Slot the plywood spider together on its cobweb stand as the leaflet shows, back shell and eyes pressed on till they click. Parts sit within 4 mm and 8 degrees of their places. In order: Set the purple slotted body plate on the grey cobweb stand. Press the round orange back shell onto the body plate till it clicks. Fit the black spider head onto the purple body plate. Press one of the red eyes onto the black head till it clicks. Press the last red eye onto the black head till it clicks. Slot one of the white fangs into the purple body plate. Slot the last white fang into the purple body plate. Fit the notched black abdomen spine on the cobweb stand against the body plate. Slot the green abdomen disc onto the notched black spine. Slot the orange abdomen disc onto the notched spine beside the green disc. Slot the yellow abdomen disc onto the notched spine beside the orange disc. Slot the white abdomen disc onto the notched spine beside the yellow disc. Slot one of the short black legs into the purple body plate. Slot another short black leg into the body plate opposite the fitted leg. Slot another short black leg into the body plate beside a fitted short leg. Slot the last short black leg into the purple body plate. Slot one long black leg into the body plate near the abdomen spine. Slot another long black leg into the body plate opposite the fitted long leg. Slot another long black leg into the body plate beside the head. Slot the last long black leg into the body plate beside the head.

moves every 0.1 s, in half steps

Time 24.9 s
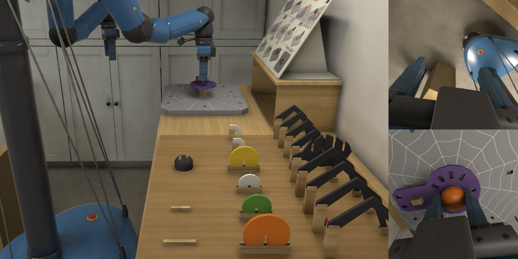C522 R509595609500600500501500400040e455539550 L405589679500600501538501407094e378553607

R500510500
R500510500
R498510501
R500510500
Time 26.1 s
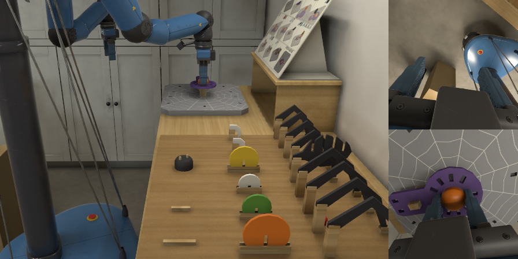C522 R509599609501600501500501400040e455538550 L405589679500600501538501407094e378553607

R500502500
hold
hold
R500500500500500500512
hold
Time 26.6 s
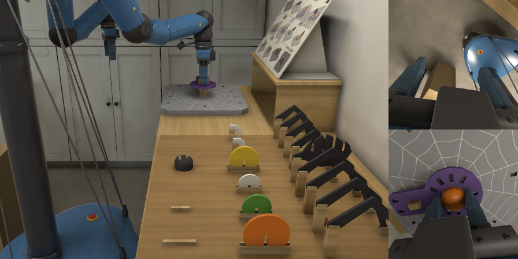C522 R509599609501600500500500400040e455539550 L405589679500600501538501407094e378553607

hold
hold
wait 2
R500498500
R500494500
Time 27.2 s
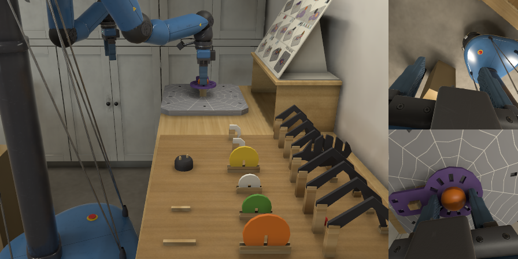C522 R509599609501600500500500400052e455539550 L405589679500600501538501407094e378553607

R500480500
R502466499
R499456496
R498456487
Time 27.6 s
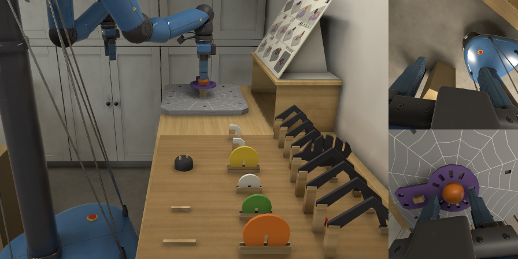C522 R509592609501600501500501400052e454539550 L405589679500600501538501407094e378553607

R495468459
R491480430
R488492401
R486500382
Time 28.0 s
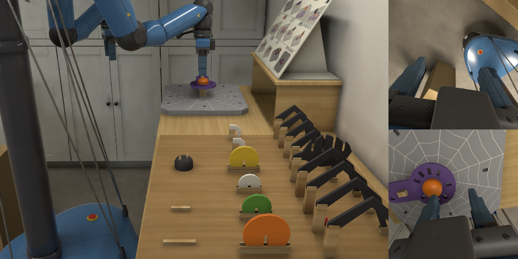C522 R508587595501600501501501400052e450544540 L405589679500600501538501407094e378553607

R486506374
R486510374498502501500
R485512376
R485510376
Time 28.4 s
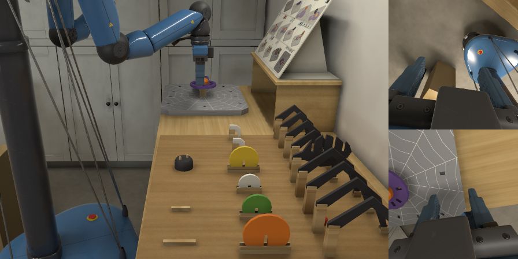C522 R504588567501600501500501400052e439551525 L405589679500600501538501407094e378553607

R485510376
R486512374
R486512374498502501500
R486510374
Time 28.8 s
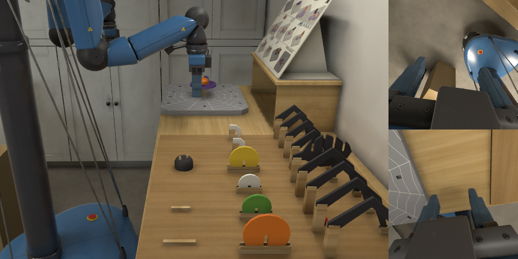C522 R501590539500600501499501400052e427553516 L405589679500600501538501407094e378553607

R486510374
R486512374
R486510374
R485510376
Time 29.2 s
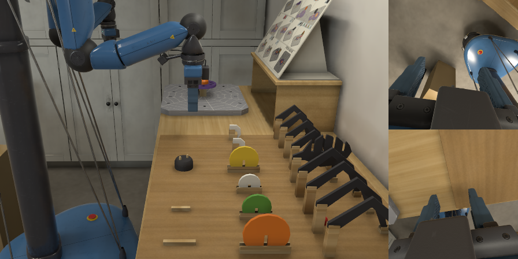C522 R498593512500600501499501400052e420553514 L405589679500600501538501407094e378553607

R486510374
R486512374
R487514376498502501500
R488514381
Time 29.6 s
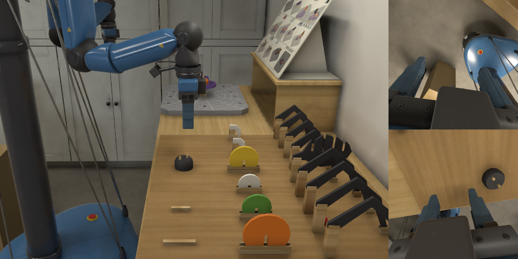C522 R495595488500600501499501400052e423553514 L405589679500600501538501407094e378553607

R488514398
R490514418
R494516443
R497514468
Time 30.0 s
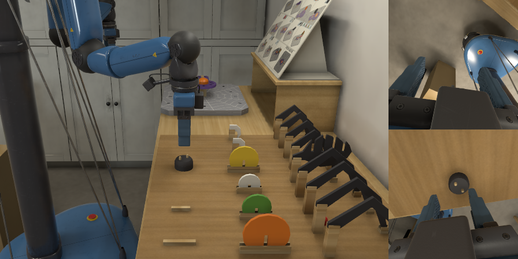C522 R493598467500600501498501400052e427553510 L405589679500600501538501407094e378553607

R498508487
R499502496497500500500
hold
hold
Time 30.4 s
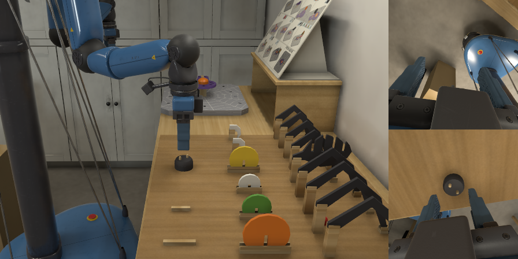C522 R493599465500600500498500400052e428553510 L405589679500600501538501407094e378553607

R500500500500500500514
hold
hold
hold
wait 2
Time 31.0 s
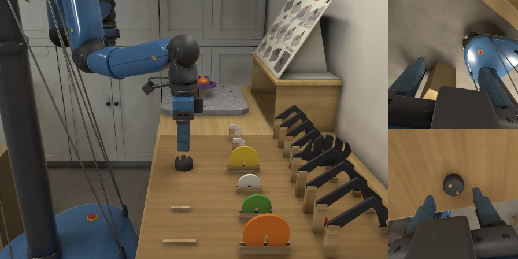C522 R493599465500600500498500400066e428553510 L405589679500600501538501407094e378553607

hold
hold
R499512498
R499532498
R500548500
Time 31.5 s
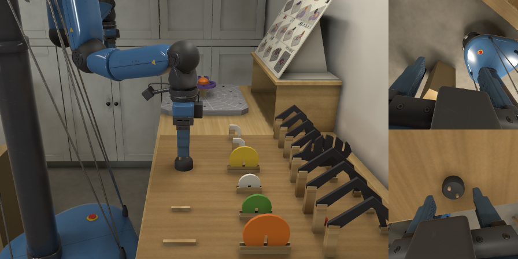C522 R492604465500600500498500400066e427553510 L405589679500600501538501407094e378553607

R498556501
R498550501
R499534498
R499518498
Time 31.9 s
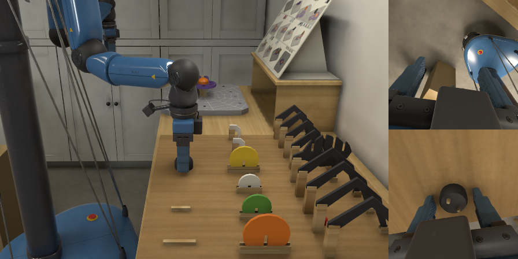C522 R492614465500600500498500400066e427553510 L405589679500600501538501407094e378553607

R500508500
hold
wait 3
R500500500500500500460
R500500500500500500460
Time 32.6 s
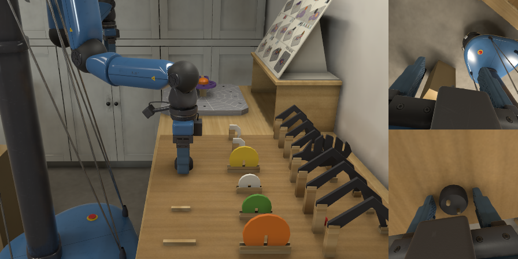C522 R492615465500600500498500400066e427553510 L405589679500600501538501407094e378553607

R500500500500500500460
hold
R500498500500500500460
R500498500500500500490
